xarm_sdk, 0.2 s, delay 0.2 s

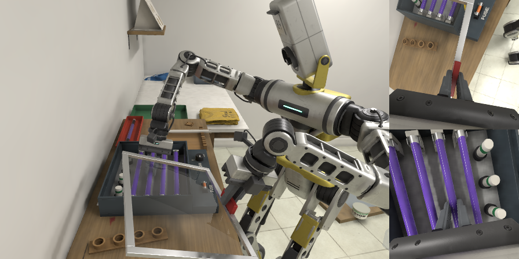R 541 -231 27, 32 14 -94, 82 -53 20, 14. L 523 132 137, 20 -37 -91, -87 36 -34, 12. Base. Camera 925 504 569, -56 -72 -42, -80 60 3
right.set_servo_cartesian([541.2, -230.7, 27.3, 167.7, -16.6, 60.6])
right.set_gripper_position(110)
left.set_servo_cartesian([523.3, 132.1, 137.5, -159.4, -14.1, -118.0])
left.set_gripper_position(90)
base.move(0.0, 0.0, 0.0)

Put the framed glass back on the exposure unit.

right.set_servo_cartesian([541.7, -231.5, 30.4, 167.9, -16.5, 60.4])
right.set_gripper_position(234)
left.set_servo_cartesian([523.3, 132.0, 141.0, -157.7, -14.0, -118.4])
left.set_gripper_position(0)
